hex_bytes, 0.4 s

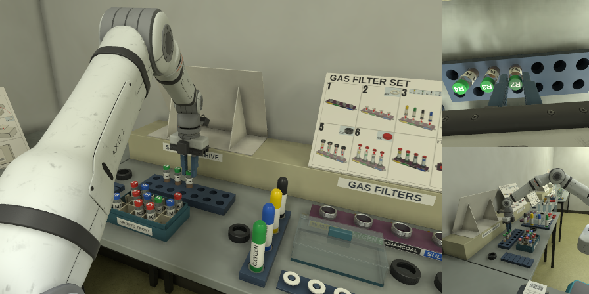R -88 411 811, 0 100 0, 91 1 -41, 22. Camera 486, 1 37 93, 100 -3 0

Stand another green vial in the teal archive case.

7F6803768800800800FFF
